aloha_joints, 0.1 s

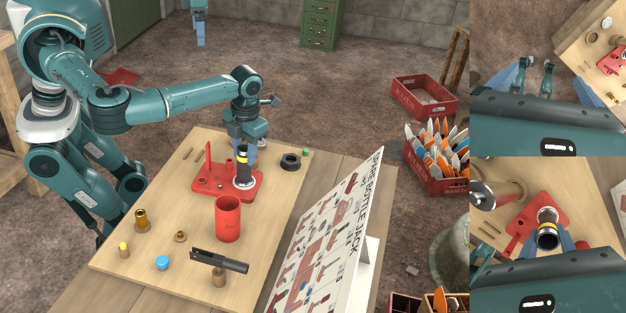R joints 87 67 -88 86 -91 90 164, 479 -430 116, 0 0 -100, 56 -83 0, 38. L joints 120 4 -98 82 -59 89 -105, 413 -54 287, 0 0 -100, 0 -100 0, 110. Torso joints 398. Base. Camera 296 -1338 828, 14 78 -61, 99 -17 0
[2.100, 0.072, -1.711, 1.425, -1.035, 1.560, -1.830, 1.00, 1.518, 1.174, -1.528, 1.498, -1.590, 1.564, 2.866, 0.35, 0.398, 0.000, 0.000, 0.000]

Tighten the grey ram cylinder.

[2.100, 0.073, -1.711, 1.425, -1.035, 1.560, -1.830, 1.00, 1.519, 1.173, -1.530, 1.503, -1.597, 1.565, 2.872, 0.21, 0.398, 0.000, 0.000, 0.000]
